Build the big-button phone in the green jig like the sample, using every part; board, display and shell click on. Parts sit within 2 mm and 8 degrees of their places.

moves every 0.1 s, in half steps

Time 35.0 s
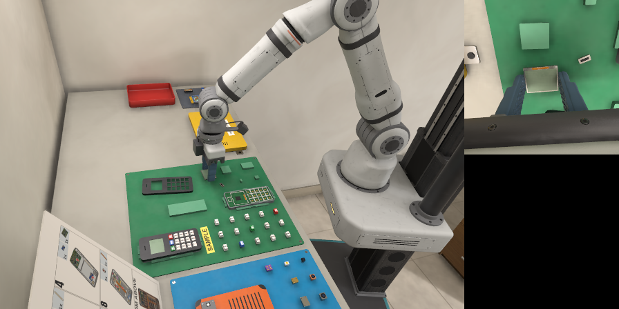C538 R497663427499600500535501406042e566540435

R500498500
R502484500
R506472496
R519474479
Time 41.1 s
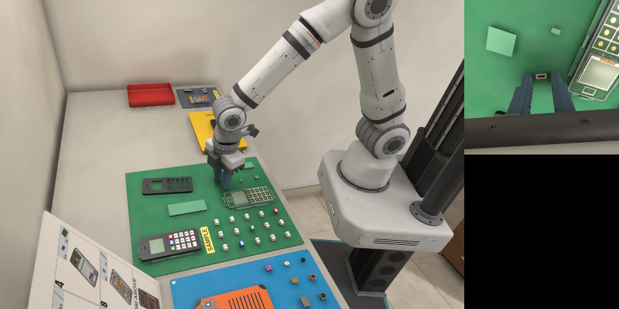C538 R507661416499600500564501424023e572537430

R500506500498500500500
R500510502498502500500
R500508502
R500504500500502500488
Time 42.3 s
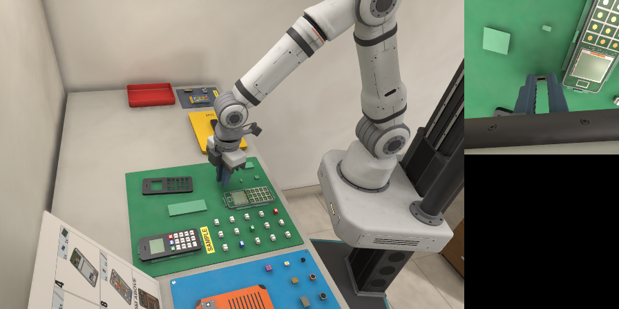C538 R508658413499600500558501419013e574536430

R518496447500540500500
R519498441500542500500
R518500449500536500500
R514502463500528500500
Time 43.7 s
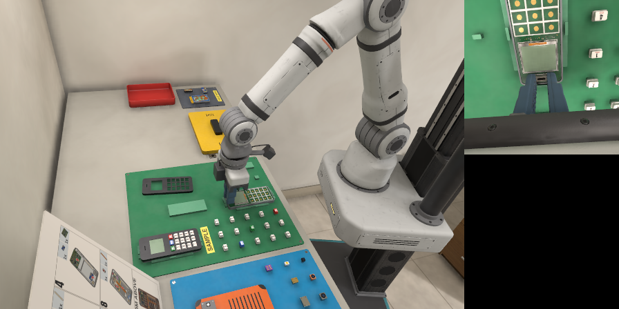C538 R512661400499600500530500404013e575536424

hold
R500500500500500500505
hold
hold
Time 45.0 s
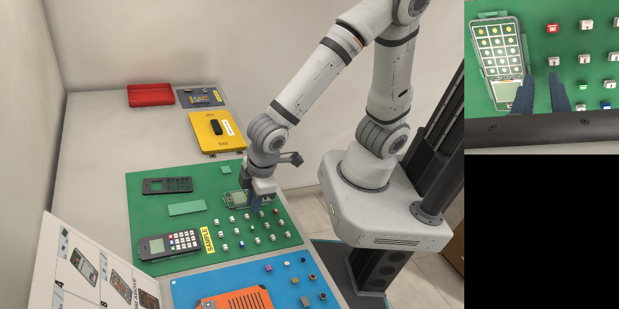C538 R530658391499600500530501404018e585532423

R596500447
R576502458
R551504474
R525508487
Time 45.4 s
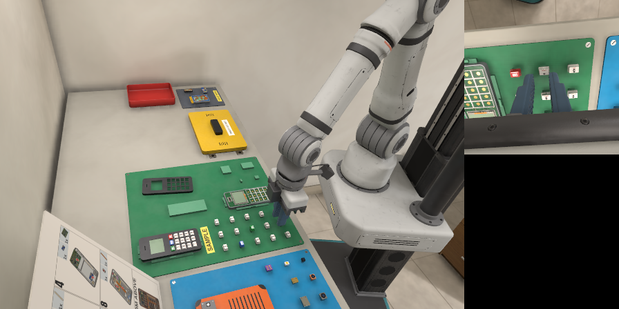C538 R544659383499600500530501404018e593530421

R510512496
R500510500500500500500
R498504500
R500500500
hold
R500500500500500500491
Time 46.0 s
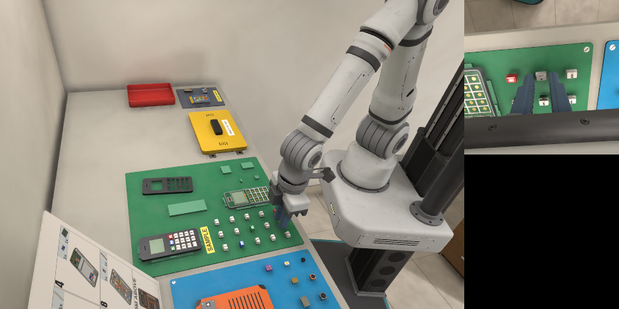C538 R545660383499600500530500404018e593530420

hold
hold
hold
R500498500
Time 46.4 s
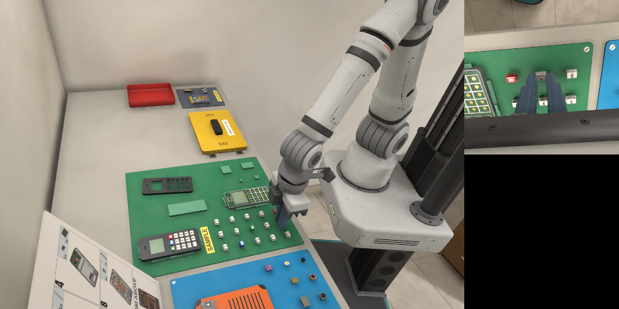C538 R545660383499600500530500404011e593530420

R500492502
R498484506
R493484528500500500496
R486490553500500500508
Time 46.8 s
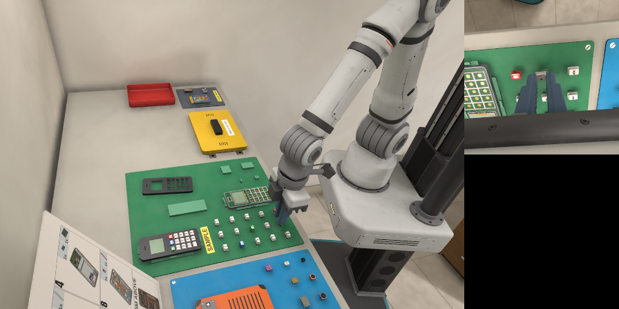C538 R544658385499600500530500404011e594529422

R481496573
R478498579
R481500571
R486500553
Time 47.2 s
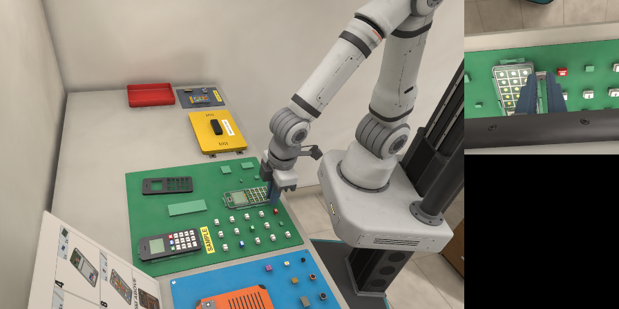C538 R540657401499600500530500404011e595528428

R491506528
R496512510
R500514500
R502508498
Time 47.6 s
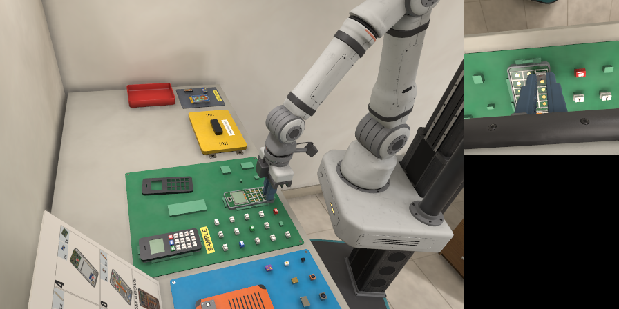C538 R539659404499600500530501404011e593528429

R502504500
hold
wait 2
R500500500500500500510
R500500500500500500505
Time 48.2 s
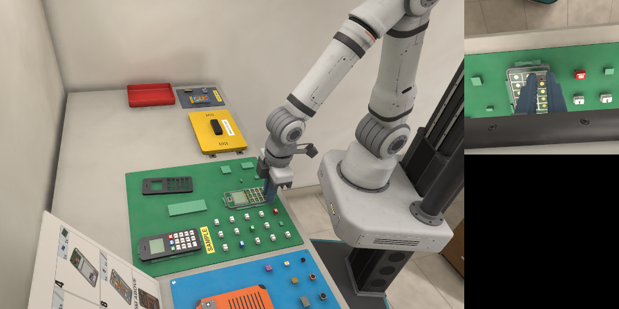C538 R539660404499600500530501404011e593529429

hold
hold
R498496500
R498486498
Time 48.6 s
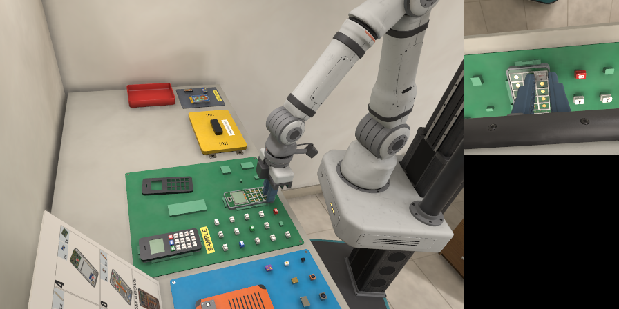C538 R539660404499600500530501404016e593528429

R489484488500500500504
R475492473
R454500454
R433502435500498500500
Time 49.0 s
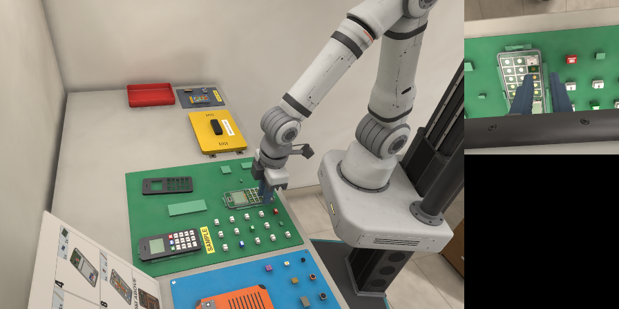C538 R534658399499600500530501404020e590530426

R422500422
R418502418
R420502420498498500500
R422500422
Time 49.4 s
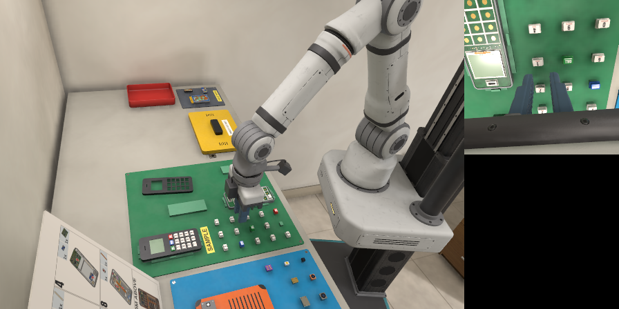C538 R517658382499600500531501405020e577537417

R435500433
R454502452500498502500
R475506475
R490510490
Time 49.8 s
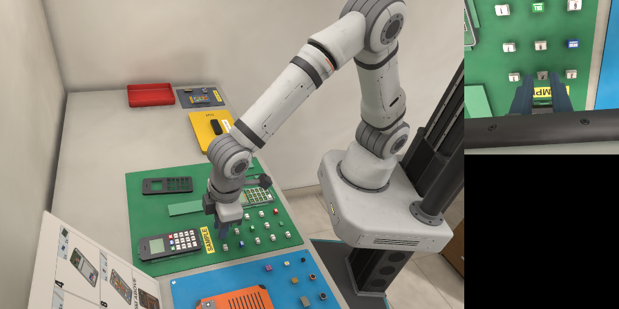C538 R507659372499600500532501405020e570543410

R498512498
hold
hold
hold
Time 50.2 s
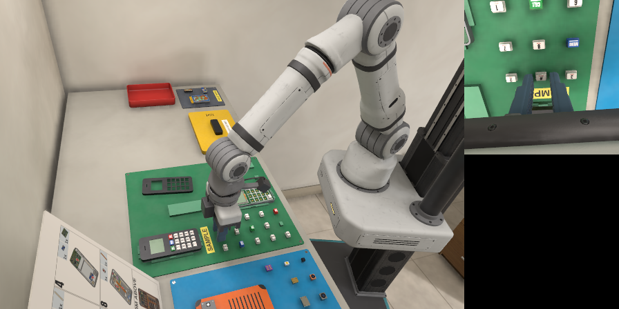C538 R507661371499600500532501405020e569543410

R500500500500500500489
hold
hold
hold
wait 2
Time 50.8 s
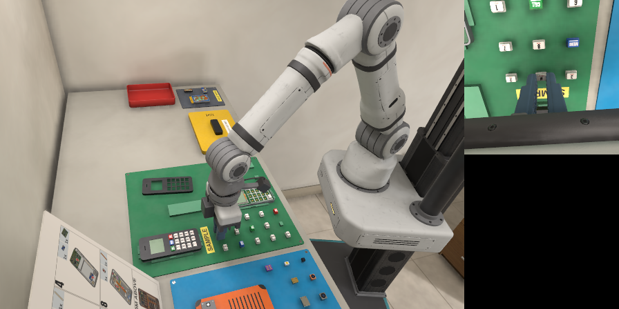C538 R507661371499600500532501405011e569543410

R500494500
R500486502500500500496
R506484510500500500508
R517488523
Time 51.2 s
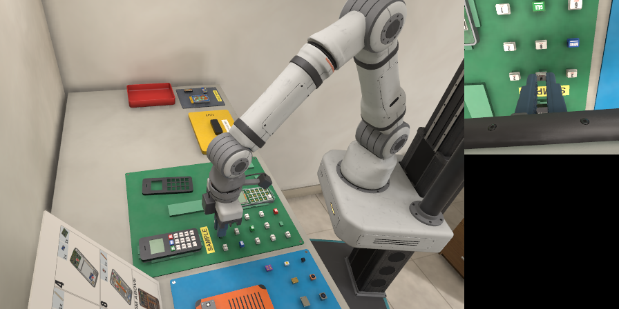C538 R507658373499600500532501405011e570542411

R532494543
R549496564500502500500
R560498579
R564498585
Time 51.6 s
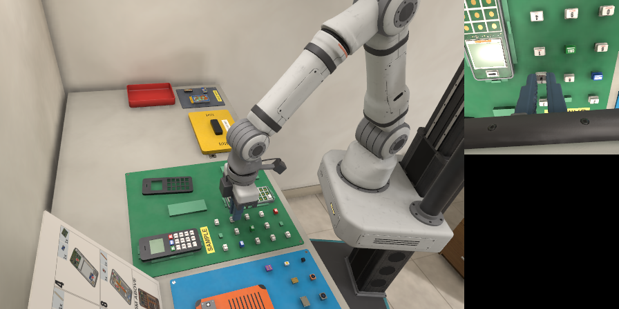C538 R518658386498600500531500405011e578536418

R564500585500502498500
R564500585
R562500583
R558500577502502500500
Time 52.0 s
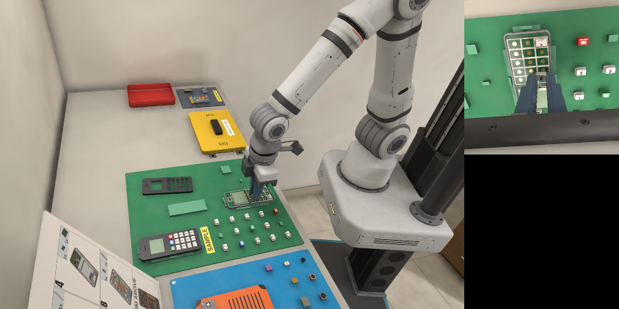C538 R531658404499600499530500405011e588530428

R547500562
R532500543
R517504523
R506510510
